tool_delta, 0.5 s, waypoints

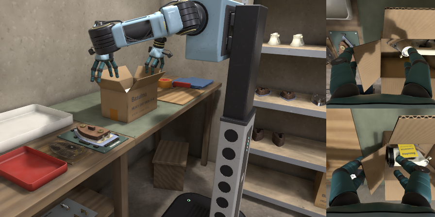R -44 264 1371, -17 98 9, -48 0 -87, 64, tips 18 -40 131, 19 40 131, -19 40 131, -19 -40 131. L -266 262 1166, 0 100 0, 48 0 88, 112, tips 19 66 131, 19 -66 131, -19 -66 131, -19 66 131. Base. Camera 472, 1 33 94, 100 -3 0

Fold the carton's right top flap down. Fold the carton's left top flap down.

R500573499500500500501t500500500i500500500m500500500r500501500 L499571496500500500500i500502501m500503501 B500500500
